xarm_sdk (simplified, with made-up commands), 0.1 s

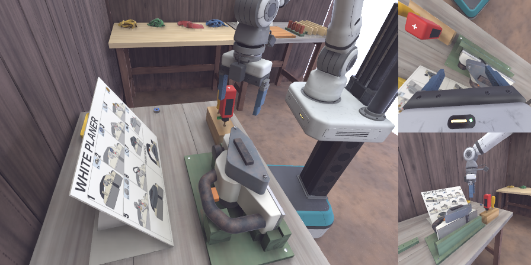R 499 346 244, 0 0 -100, -76 65 0, 99. Base. Camera 620 842 537, -3 -78 -63, -100 0 4
arm.set_servo_cartesian([499.4, 346.0, 243.8, -179.9, -0.2, -130.8])
arm.set_gripper_position(764)
base.move(0.0, 0.0, 0.0)

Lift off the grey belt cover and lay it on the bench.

arm.set_servo_cartesian([498.4, 400.5, 237.5, -180.3, -0.3, -147.5])
base.move(0.1, 0.0, 0.0)
